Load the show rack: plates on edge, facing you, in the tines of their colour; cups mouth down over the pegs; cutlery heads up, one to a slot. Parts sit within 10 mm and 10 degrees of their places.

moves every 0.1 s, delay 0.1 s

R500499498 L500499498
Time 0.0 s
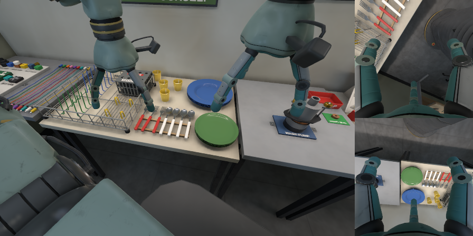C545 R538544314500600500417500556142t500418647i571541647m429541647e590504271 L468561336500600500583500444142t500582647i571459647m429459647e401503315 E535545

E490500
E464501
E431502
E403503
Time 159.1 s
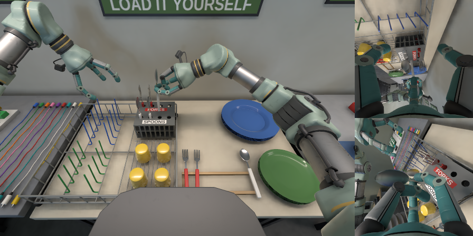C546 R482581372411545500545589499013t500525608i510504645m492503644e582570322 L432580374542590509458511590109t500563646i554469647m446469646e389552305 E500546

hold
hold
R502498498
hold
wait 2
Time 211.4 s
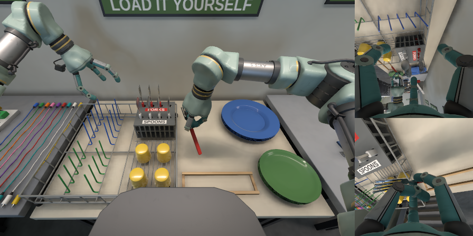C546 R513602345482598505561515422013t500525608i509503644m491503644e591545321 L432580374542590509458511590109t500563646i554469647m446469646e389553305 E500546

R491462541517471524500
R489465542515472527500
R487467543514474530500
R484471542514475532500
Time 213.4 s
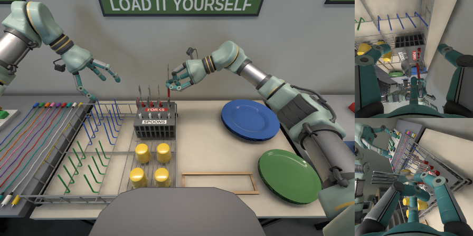C546 R493582380411545501545589500013t500525608i509503644m491503644e584569322 L432580374542590509458511590109t500563646i554469647m446469646e389553305 E500546

R501507507
R501506504
R502505501
R502504500
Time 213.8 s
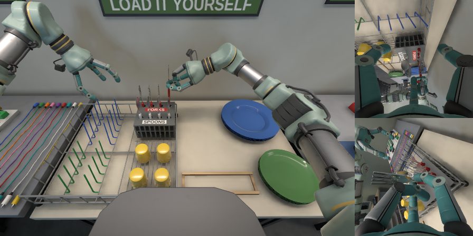C546 R493585383411545501545589500013t500524609i509503644m491503644e581569323 L432580374542590509458511590109t500563646i554469647m446469646e389552305 E500546

R501504499
R501504498
R500504498
R501503498
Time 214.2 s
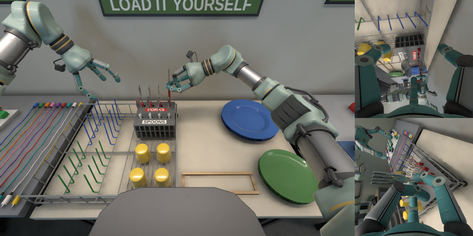C546 R493587384411545501545589500013t500525608i509503644m491503644e581570323 L432580374542590509458511590109t500563646i554469647m446469647e389553305 E500546

hold
hold
hold
hold
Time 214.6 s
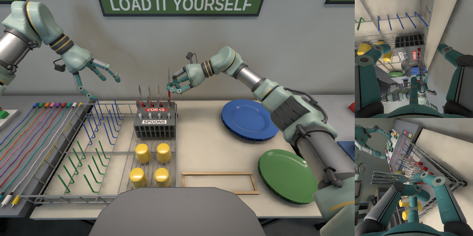C546 R493588384411545501545589500013t500524609i509503644m491503644e581571322 L432580374542590509458511590109t500563646i554469647m446469647e389552305 E500546

R499511499500500498500
R497523499499500497500
R496526499499500497500
R498520499
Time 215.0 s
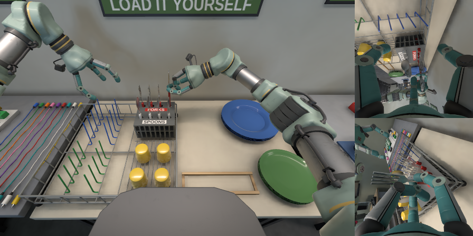C546 R493591384412547501547588500013t500525608i509503644m491503644e580571322 L432580374542590509458511590109t500563646i554469647m446469646e389552305 E500546

R500512499
R501508498
hold
hold
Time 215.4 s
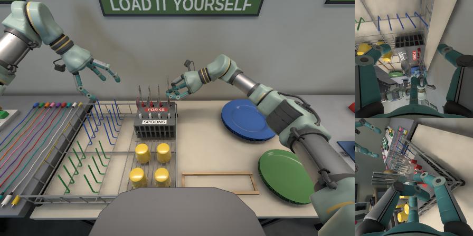C546 R492597384412548500548588499013t500525608i509503644m491503644e579574322 L432580374542590509458511590109t500563646i554469647m446469647e389552305 E500546

hold
hold
R501512499
R501523499
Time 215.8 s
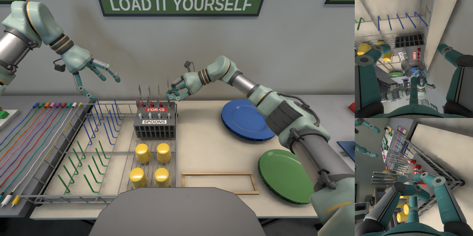C546 R492597384412548500548588499013t500524609i509503644m491503644e579574322 L432580374542590509458511590109t500563646i554469647m446469646e389553305 E500546

R501528499
R501522499
hold
hold
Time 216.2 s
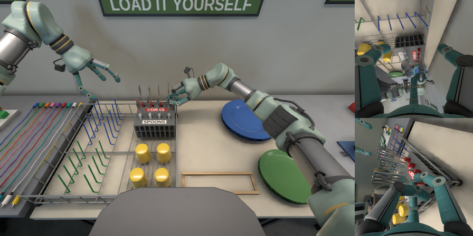C546 R492605384412548500548588499013t500525608i509503644m491503644e578578321 L432580374542590509458511590109t500563646i554469647m446469646e389552305 E500546

R501500498
hold
hold
hold
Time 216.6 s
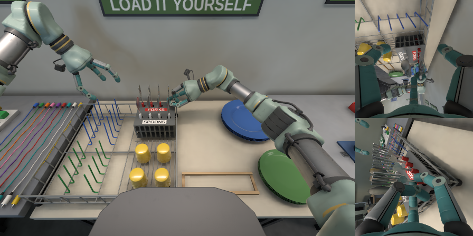C546 R492607384412548500548588500013t500524609i509503644m491503644e577579321 L432580374542590509458511590109t500563646i554469647m446469646e389552305 E500546

Rt500500498i504502500m496502500
hold
Rt500500498
Ri503502500m497502500
Ri504504500m496504500
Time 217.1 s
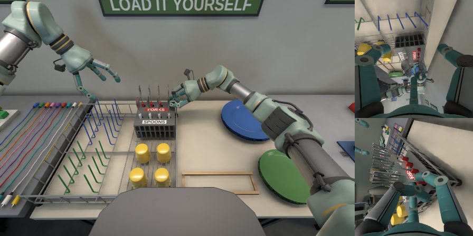C546 R492607384412548500548588499018t500525606i512505644m488505644e577579321 L432580374542590509458511590109t500563646i554469647m446469646e389553305 E500546

Ri505505502m495505502
Rt500500501i505504502m495504502
Rt500501502i503503502m497502502
Rm499501501
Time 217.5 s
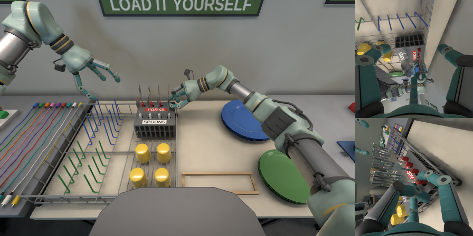C546 R492607384412548500548588499026t500525606i517509645m483509645e577579321 L432580374542590509458511590109t500563646i554469647m446469646e389553305 E500546

Rt500500503
Rt500500503
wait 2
R515491498
R529482498t500500499
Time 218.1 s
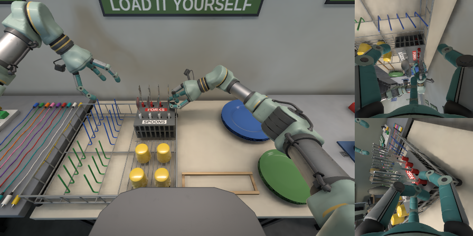C546 R492607384412548500548588499029t500525611i518511646m482510646e577579321 L432580374542590509458511590109t500563646i554469647m446469646e389553305 E500546

R544470498496503498500
R550462498493504497500
R552457498497502499500t500500501
R549458497503498501500
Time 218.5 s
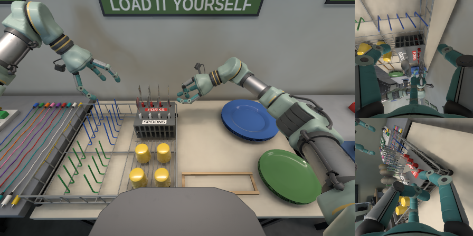C546 R505598384413550501550587494029t500525610i518511646m482510646e586574320 L432580374542590509458511590109t500563646i554469647m446469646e389553305 E500546

R536469498505496502500
R520481498504497502500
Rt500500499
hold
